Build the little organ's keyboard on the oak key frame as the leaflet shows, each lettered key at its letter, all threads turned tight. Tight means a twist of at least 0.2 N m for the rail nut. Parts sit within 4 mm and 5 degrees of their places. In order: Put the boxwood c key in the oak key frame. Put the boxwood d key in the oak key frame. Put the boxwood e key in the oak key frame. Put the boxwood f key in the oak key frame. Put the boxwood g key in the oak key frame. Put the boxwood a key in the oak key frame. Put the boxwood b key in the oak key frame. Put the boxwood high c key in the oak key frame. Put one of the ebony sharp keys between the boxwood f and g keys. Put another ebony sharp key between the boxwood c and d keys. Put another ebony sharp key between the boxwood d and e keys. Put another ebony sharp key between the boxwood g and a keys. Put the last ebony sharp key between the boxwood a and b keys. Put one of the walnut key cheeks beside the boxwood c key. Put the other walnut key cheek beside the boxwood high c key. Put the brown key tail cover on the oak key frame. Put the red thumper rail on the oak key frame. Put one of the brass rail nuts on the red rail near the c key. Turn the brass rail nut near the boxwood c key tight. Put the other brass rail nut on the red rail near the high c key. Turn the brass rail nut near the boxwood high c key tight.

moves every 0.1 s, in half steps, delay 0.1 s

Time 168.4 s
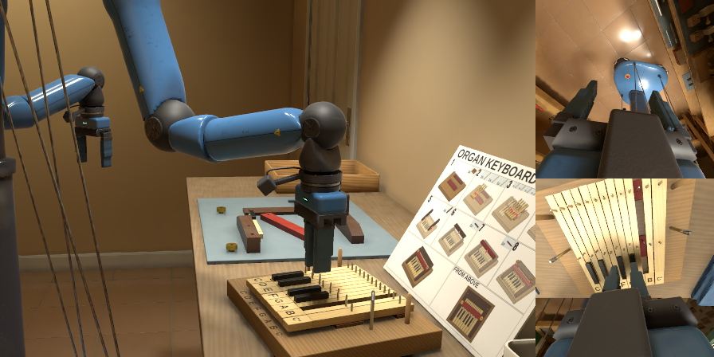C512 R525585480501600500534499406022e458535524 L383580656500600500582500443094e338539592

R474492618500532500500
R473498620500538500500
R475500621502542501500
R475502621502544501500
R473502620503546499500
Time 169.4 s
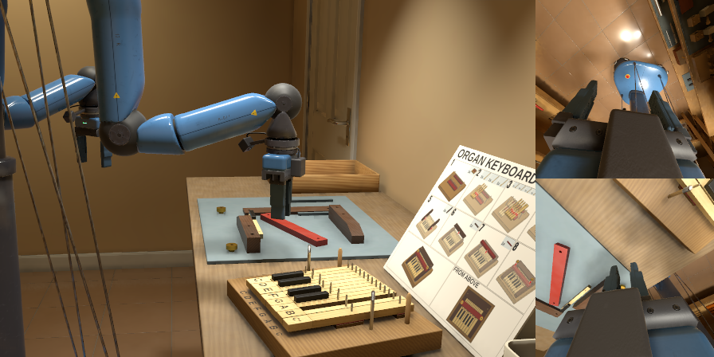C512 R511583546501600499458500409022e432540540 L383580656500600500582500443094e338539592

R477502622503550499500
R477500622503550499500
R475500621503550499500
R475502621503548499500
R477502622503546499500
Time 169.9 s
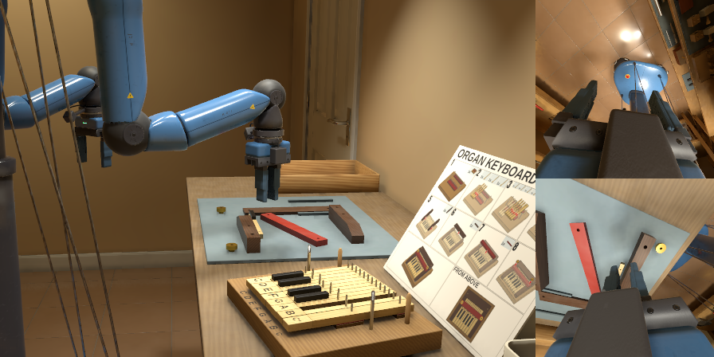C512 R504583579501600499421500439022e435540541 L383580656500600500582500443094e338539592

R477502622502544501500
R475504621502540501500
R477520611503534499500
R481536591503530499500
R488544557502520501500
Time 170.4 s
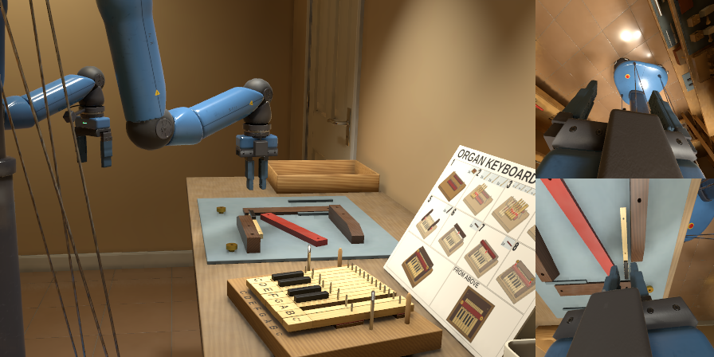C512 R497585611501600499403500474022e444538553 L383580656500600500582500443094e338539592

R495546525502512501500
R499536509
R501522503
hold
R500502500
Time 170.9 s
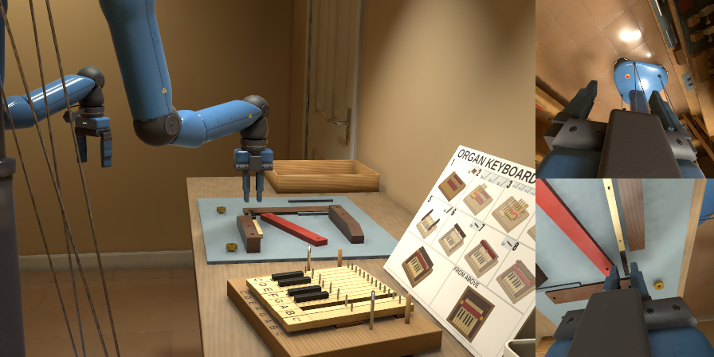C512 R495595620500600500401500485022e446537557 L383580656500600500582500443094e338539592

hold
hold
hold
R501510498
R501522498
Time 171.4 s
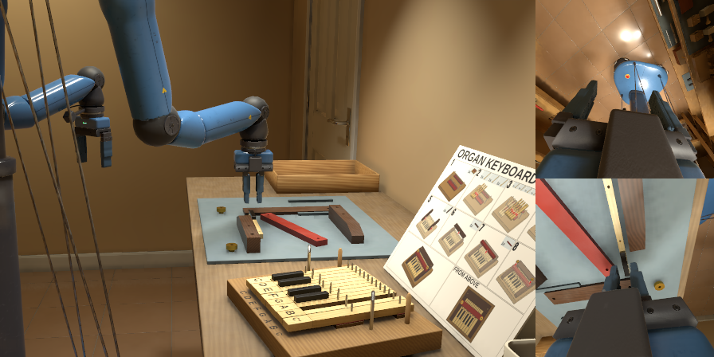C512 R495596620500600500401500484022e446537557 L383580656500600500582500443094e338539592

R501534498
R500540500
R500532500
R500518500
R500508500
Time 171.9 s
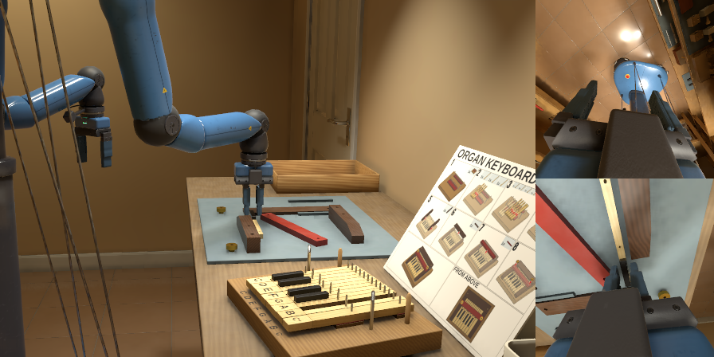C512 R495604619500600500401500485022e446537557 L383580656500600500582500443094e338539592

hold
hold
R500498500500500500478
hold
R500500500
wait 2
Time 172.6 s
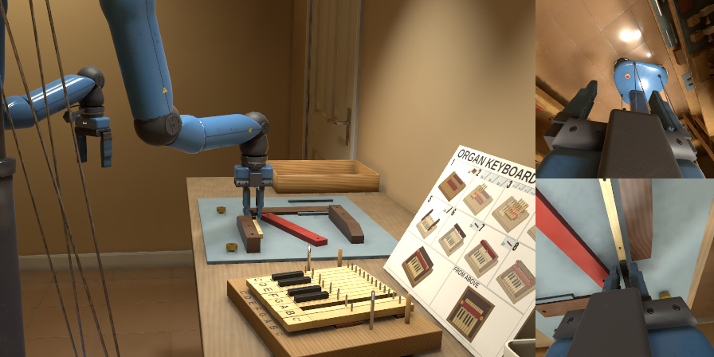C512 R495605619500600500401500485022e446537557 L383580656500600500582500443094e338539592

hold
hold
hold
R500480500
R499456497
R501430491500496500500
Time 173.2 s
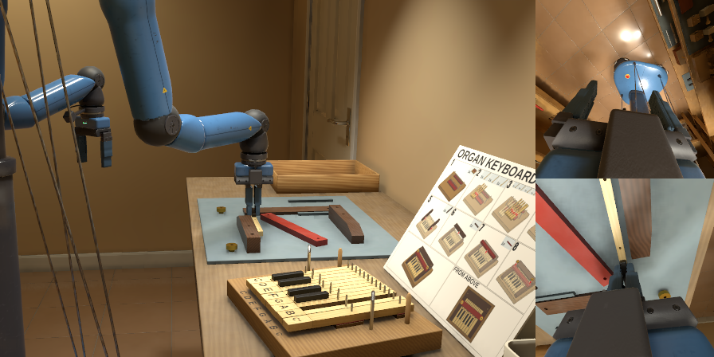C512 R496602619500600500401500485010e446537557 L383580656500600500582500443094e338539592

R503412478500492500500
R509416448500484500500
R516430416499474502500
R522454394497468501500
R523474382497464501500
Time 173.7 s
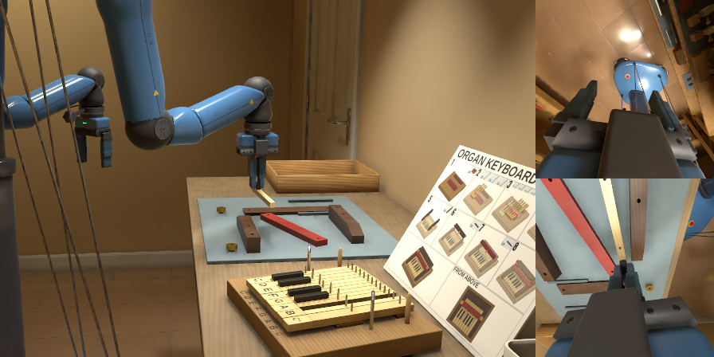C512 R498581606500600501405501469010e443539551 L383580656500600500582500443094e338539592

R525490376497460501500
R525498376498456499500
R525500376498454499500
R525500376498454499500
R526502377497454501500
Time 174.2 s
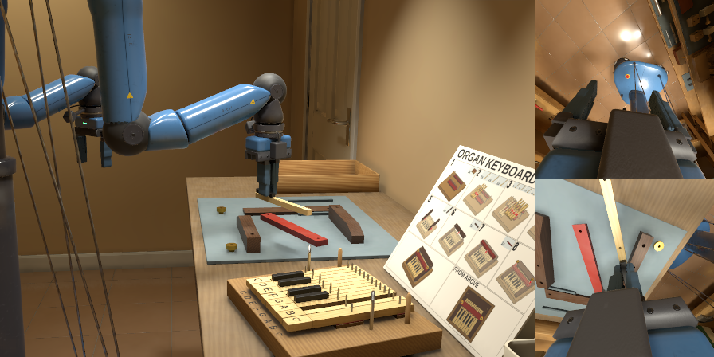C512 R505579572500600501425501434010e435540541 L383580656500600500582500443094e338539592

R526502374497452501500
R526500374497450501500
R526500374497450498500
R526502374497450498500
R526502374497450501500
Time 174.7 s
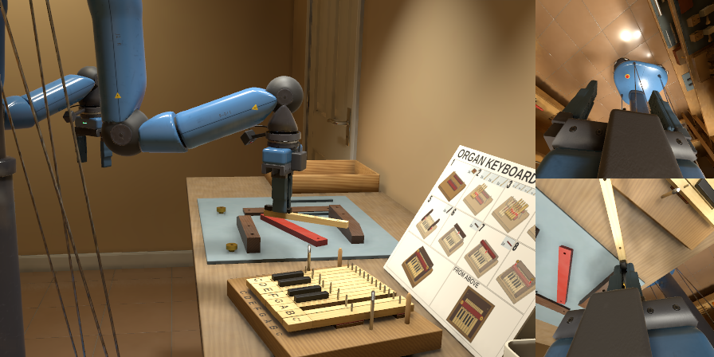C512 R513579538501600501462501407010e434540540 L383580656500600500582500443094e338539592

R526500374497452501500
R526500374497454501500
R526500374497456501500
R526500374498458499500
R525500376498460499500
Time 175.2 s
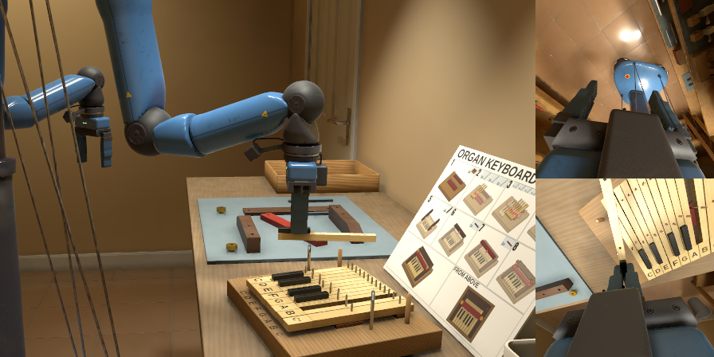C512 R520579503500600501505501400010e447539535 L383580656500600500582500443094e338539592

R525500376497462501500
R525504379497468501500
R523512389498474499500
R516524416498482499500
R510532446
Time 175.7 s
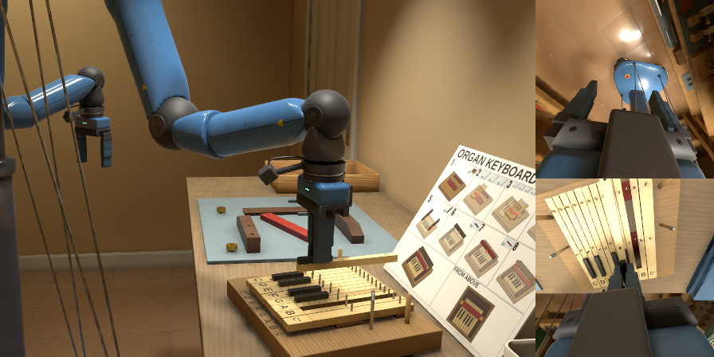C512 R526582472500600501535501406010e462533520 L383580656500600500582500443094e338539592

R505530475
R503522492
R500516500
R497510501
R498504499
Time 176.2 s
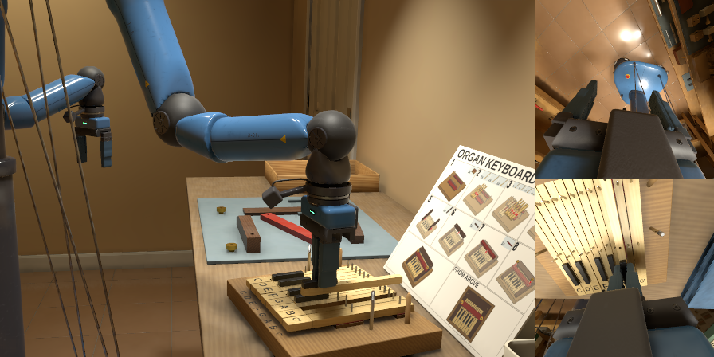C512 R527588467500600500536500407010e464531516 L383580656500600500582500443094e338539592

R501502498
hold
hold
hold
R500500500500498500500
R500502500
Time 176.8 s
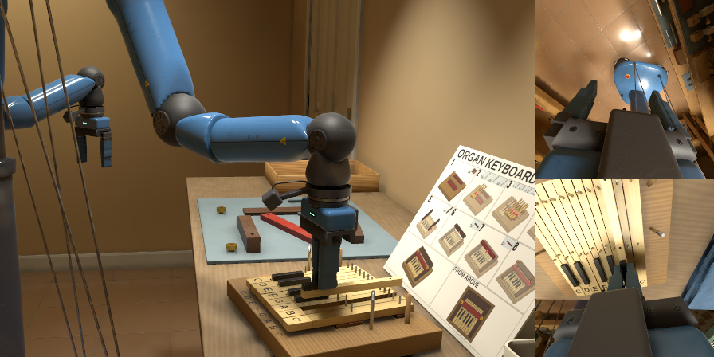C512 R528589467500600500536500407010e464531516 L383580656500600500582500443094e338539592

R501504498
R500506500
R500506500
R500508500
R500508500
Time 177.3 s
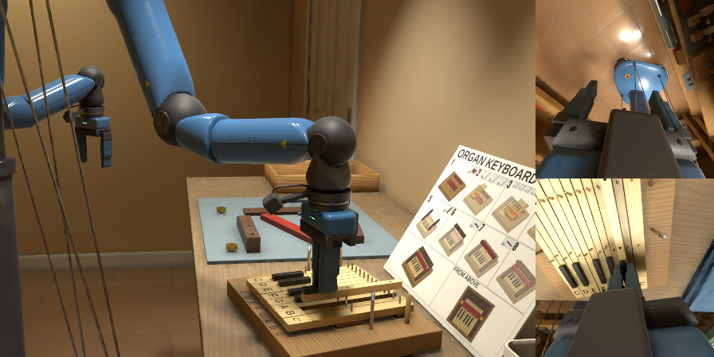C512 R528591467500600500537500407010e465531516 L383580656500600500582500443094e338539592

R500508500
R500510500
R500510500
R500510500
R500508500
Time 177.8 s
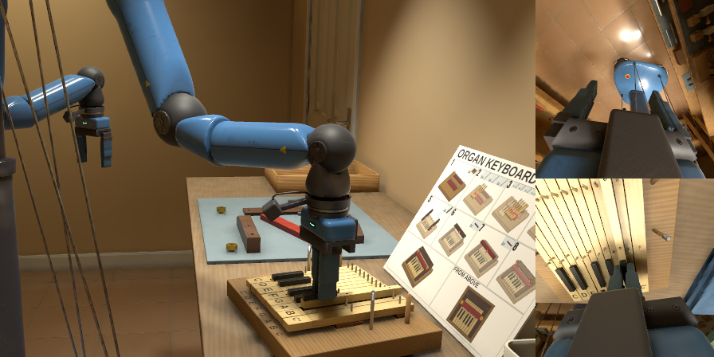C512 R528593467500600500537500407010e465531516 L383580656500600500582500443094e338539592

R500508500
R500510500
R500510500
R501508498
R501506498
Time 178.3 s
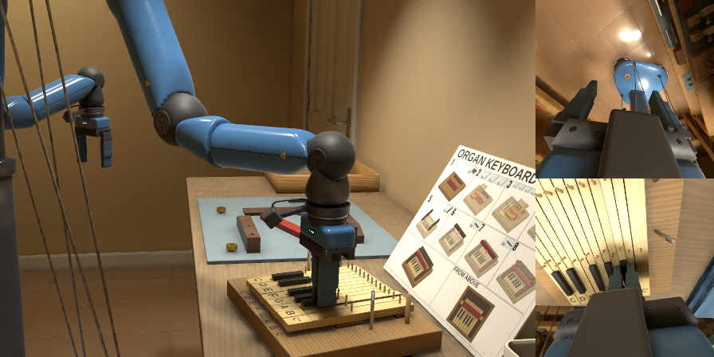C512 R528596467500600500537500407010e465531516 L383580656500600500582500443094e338539592

hold
hold
R500500500500500500510
R500500500500500500507
hold
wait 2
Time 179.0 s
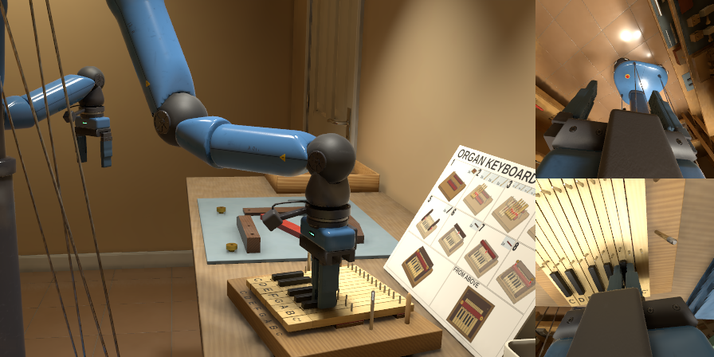C512 R528597467500600500537500407012e465531516 L383580656500600500582500443094e338539592

R500500500
hold
hold
R500480500
R499460502500500500525
R496450512
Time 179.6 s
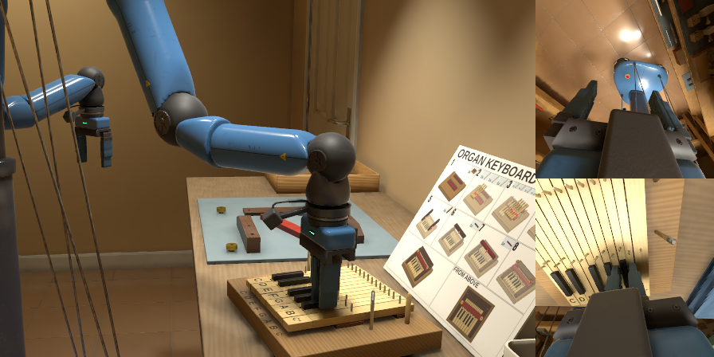C512 R528595467500600500537500407017e465531516 L383580656500600500582500443094e338539592

R494450530500502500500
R493460563500514500500
R493472595500528500500
R496486616500544500500
R502494625502558501500
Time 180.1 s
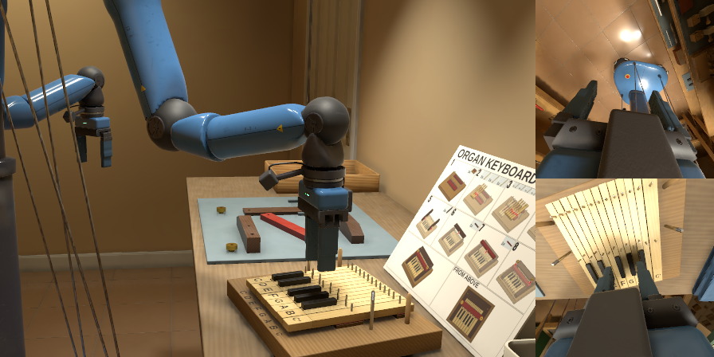C512 R526583483501600499522499403042e457536527 L383580656500600500582500443094e338539592

R503500626502562501500
R503502626502564501500
R500502626503564499500
R499500625501562498500
R492500625501560498500
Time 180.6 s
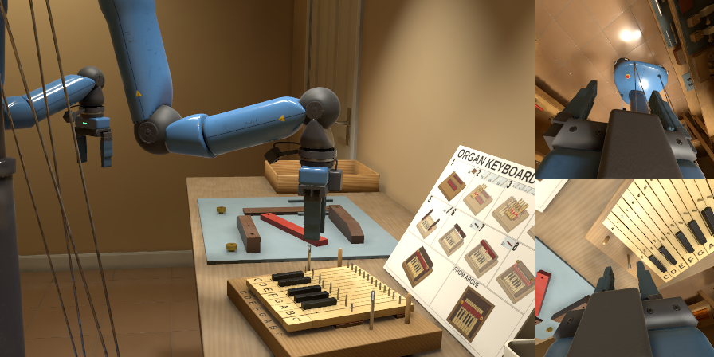C512 R526583515500600500469500405042e450538536 L383580656500600500582500443094e338539592

R482502626503558499500
R473502624503556499500
R465500622502552501500
R456500618502550501500
R445502612503548499500
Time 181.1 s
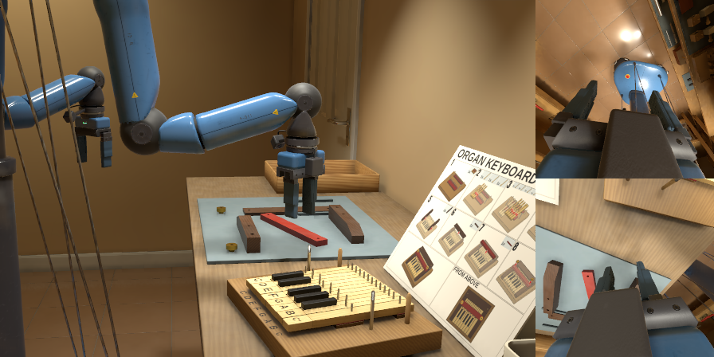C512 R520582549500600499425500434042e442539541 L383580656500600500582500443094e338539592

R432504606503546499500
R423506598503544499500
R420520581503540499500
R424536562502534501500
R446546536502524501500
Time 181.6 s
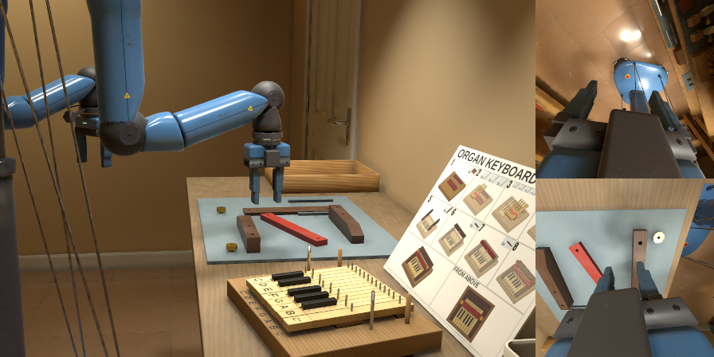C512 R502585576501600499404501471042e432540539 L383580656500600500582500443094e338539592

R474548516502516501500
R491538506
R499522502
R500510500
hold
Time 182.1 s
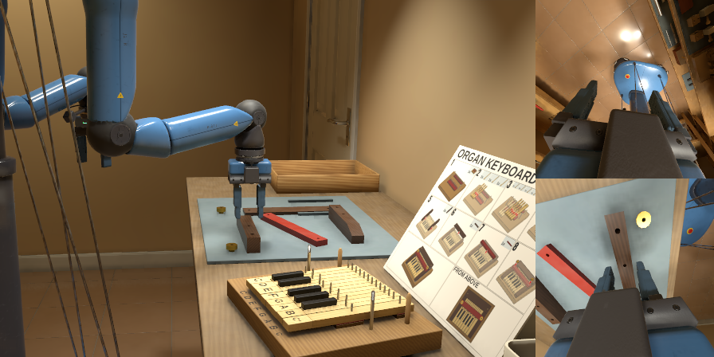C512 R494595581500600500401500484042e428540537 L383580656500600500582500443094e338539592

hold
R500508500
R500518500
R500526500
R500532500
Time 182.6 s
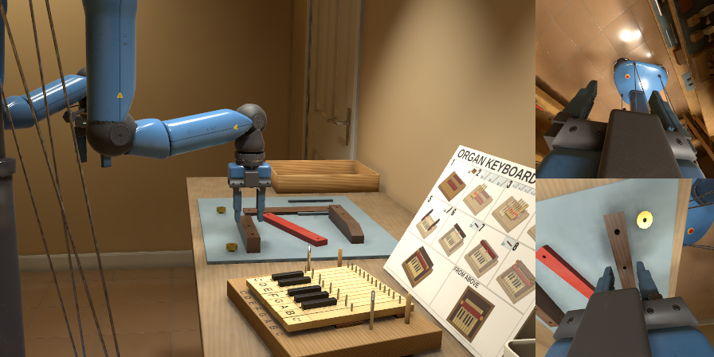C512 R494597581500600500401500484042e428540537 L383580656500600500582500443094e338539592

R500526500
R500514500
R500506500
hold
hold
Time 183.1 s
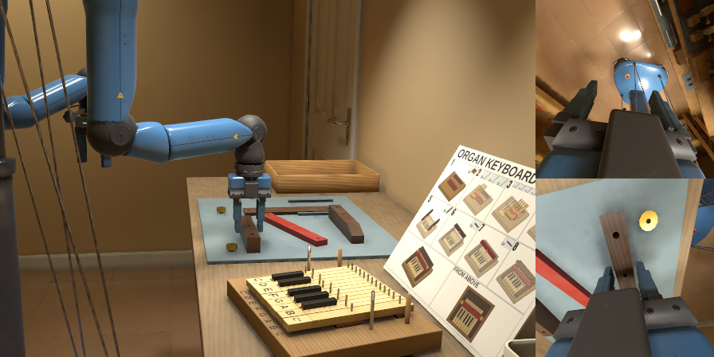C512 R494603581500600500401500484042e428540537 L383580656500600500582500443094e338539592

R500500500500500500460
R500500500500500500460
R500498500500500500460
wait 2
R498500499500500500470
hold
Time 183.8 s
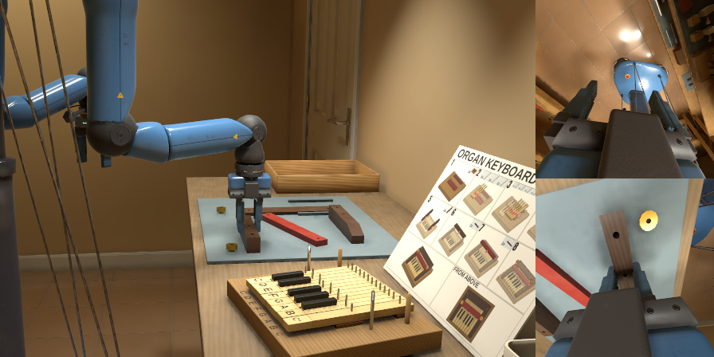C512 R494603581500600500401500484029e428540537 L383580656500600500582500443094e338539592

hold
R500500500
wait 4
R500482500
R502462501
R507446505
R517438507500498500500
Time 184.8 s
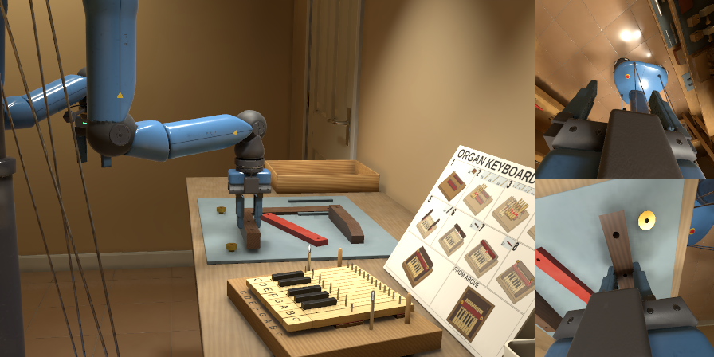C512 R494599581500600500401500484029e428540537 L383580656500600500582500443094e338539592

R543428505500486500500
R568424500500470500500
R587432482500458500500
R594446458500452500500
R587462434500446500500
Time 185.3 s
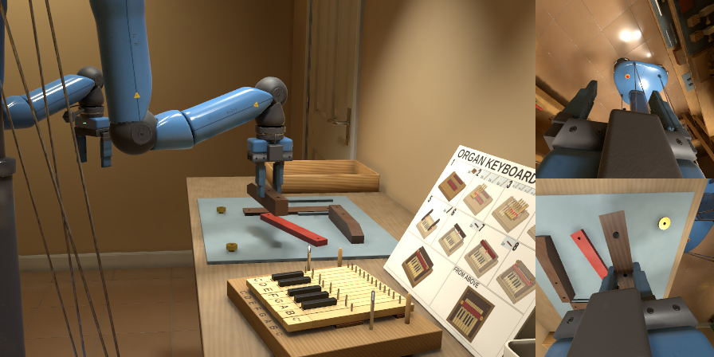C512 R508580581500600500407501464029e440540544 L383580656500600500582500443094e338539592

R576476414498442499500
R563486398498438499500
R548494388498434499500
R532498383498432499500
R521500381498430499500
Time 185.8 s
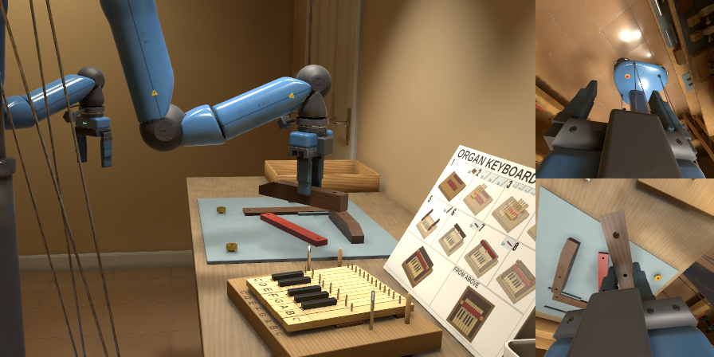C512 R528574556500600501442501419029e453538543 L383580656500600500582500443094e338539592

R508500379497428501500
R495500380497426501500
R483502384498428499500
R473504391498432499500
R470506416497446501500
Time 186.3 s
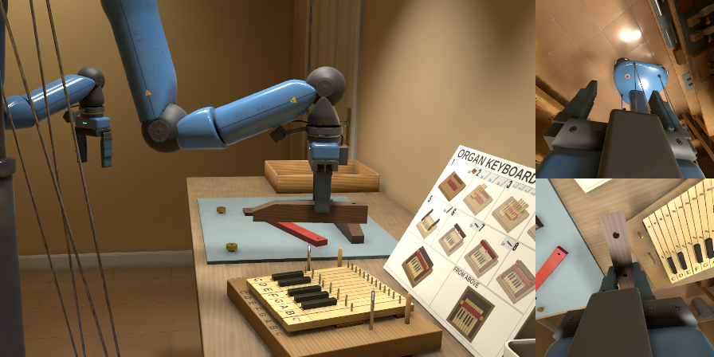C512 R530574523500600501507501400029e454537536 L383580656500600500582500443094e338539592

R474512443497464501500
R483518471499482502500
R494518491
R498514499
R500510500
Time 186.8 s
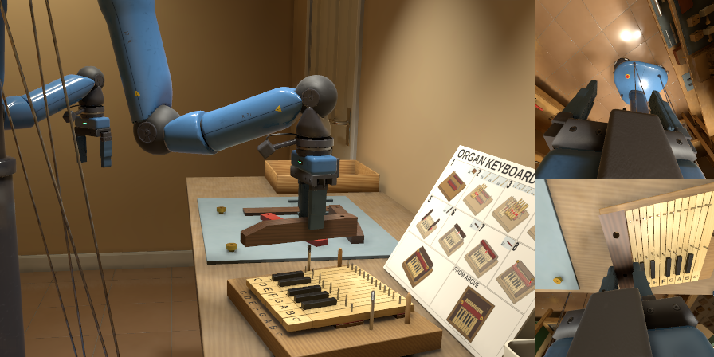C512 R525578509500600500537500407029e451538534 L383580656500600500582500443094e338539592

R500504500
hold
hold
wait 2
R499500502500498500500
R499504502
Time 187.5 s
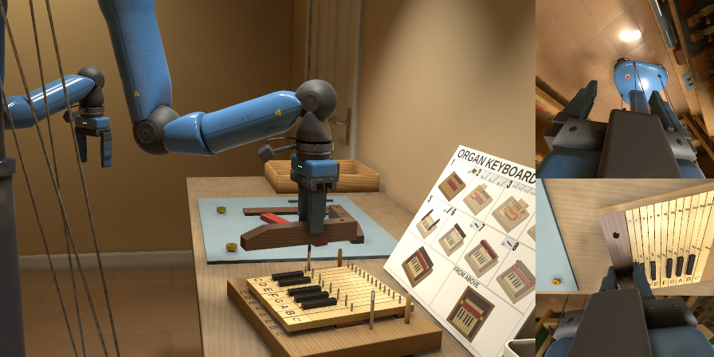C512 R525579509500600500536500407029e451538534 L383580656500600500582500443094e338539592

R500506500
R500504500
R500504500
R500506500
R498508499
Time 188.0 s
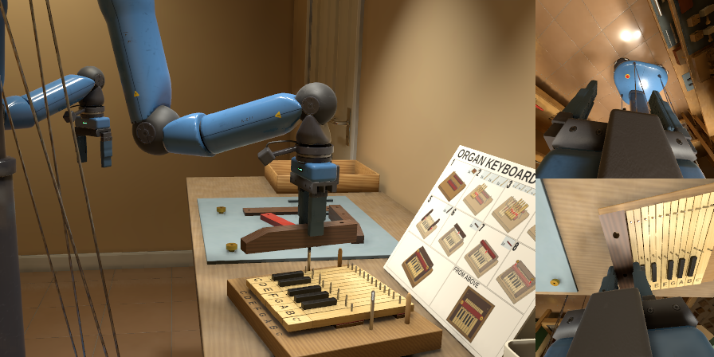C512 R525581510500600500537500407029e451538534 L383580656500600500582500443094e338539592

R498510499
R500510500
R499508502
R500508500
R500508500
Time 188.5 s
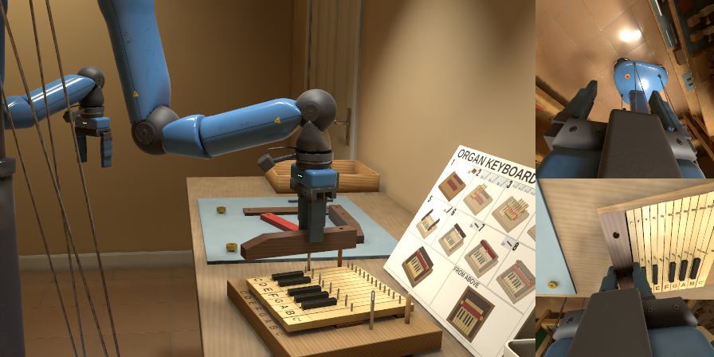C512 R525584510500600500537500407029e450538535 L383580656500600500582500443094e338539592

R500508500
R497508501
R498508499
R500510500
R500510500
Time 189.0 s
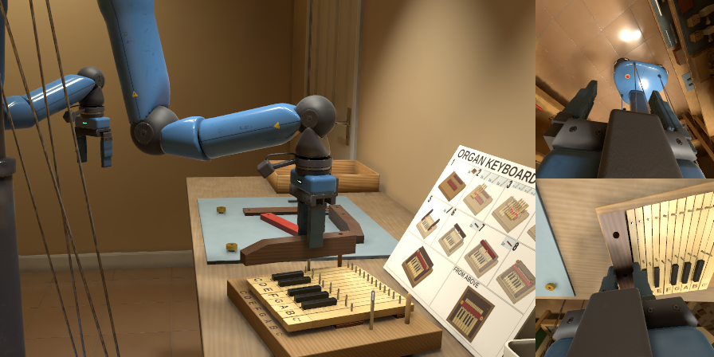C512 R525586510500600500537500407029e450538535 L383580656500600500582500443094e338539592

R500508500
R500508500
R500508500
R500508500
R500508500
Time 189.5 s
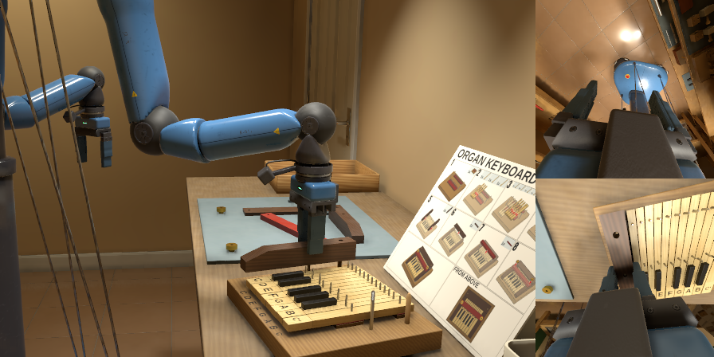C512 R525589510500600500537500407029e449538535 L383580656500600500582500443094e338539592

R497508501
R497508501
R500510500
R500510500
R500508500
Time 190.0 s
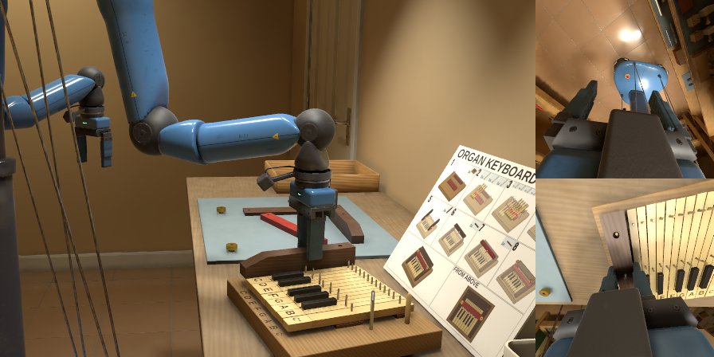C512 R525592510500600500537500407029e449538535 L383580656500600500582500443094e338539592

R500508500
R500508500
R500508500
R500508500
R500508500
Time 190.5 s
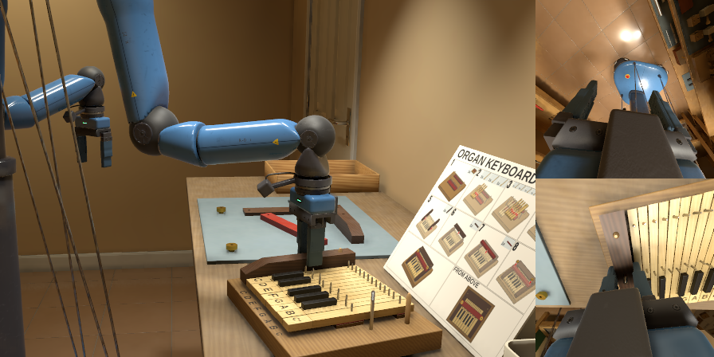C512 R525595510500600500537500407029e449538535 L383580656500600500582500443094e338539592

R500506500
hold
hold
R500500500500498500510
R498500499500498500506
R498500499500500500500
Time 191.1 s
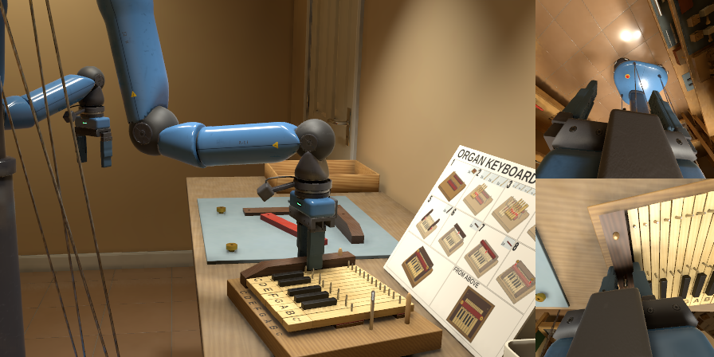C512 R525596510500600500538500407029e449538535 L383580656500600500582500443094e338539592

hold
R500500500
hold
hold
hold
R500480500
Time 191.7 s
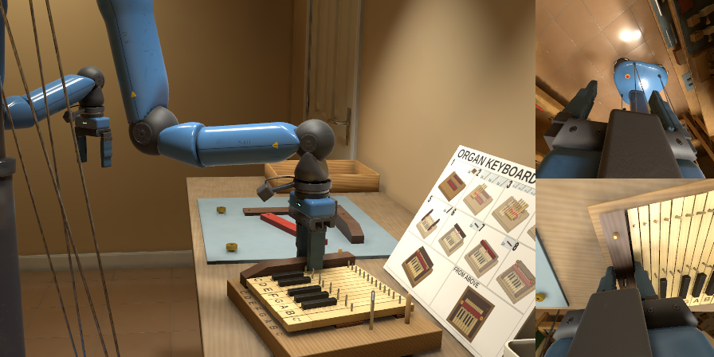C512 R525596510500600500537500407035e449538535 L383580656500600500582500443094e338539592

R501460503500500500507
R502452511
R508452527500498500500
R520462560500490500500
R531474589500480500500
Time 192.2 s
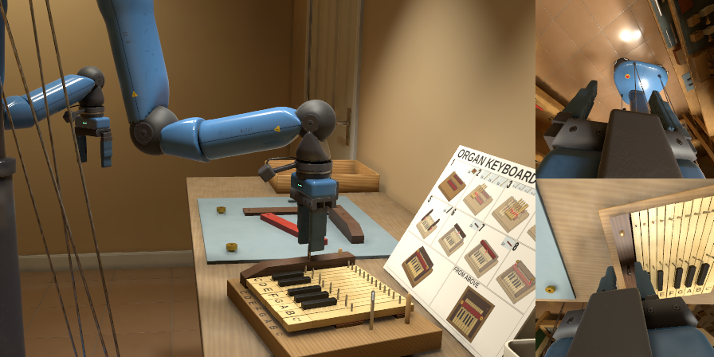C512 R526587513500600500538500407035e449538535 L383580656500600500582500443094e338539592

R536484607500468500500
R537492615500456500500
R539498619502450501500
R539500619502446501500
R539500619500442500500
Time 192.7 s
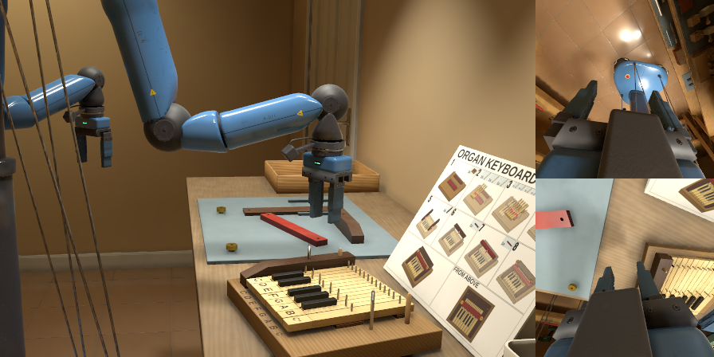C512 R535583542500600500566500425042e456537541 L383580656500600500582500443094e338539592

R538500618501440498500
R539500619503440499500
R539500619502442501500
R539500619500444500500
R539504617501446498500
